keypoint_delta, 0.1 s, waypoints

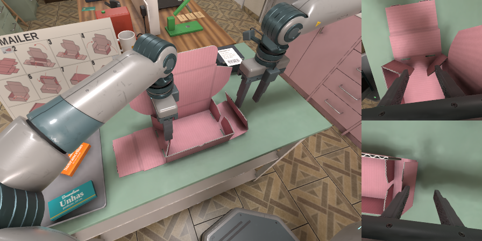R 233 460 409, 0 100 0, 93 0 36, 61. L -50 473 307, 0 100 0, -37 0 93, 66. Base. Camera 552, 0 82 58, 100 0 0

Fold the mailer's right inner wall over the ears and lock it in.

R472494489495501499503501502 L499516500500501502501499493 B500500499
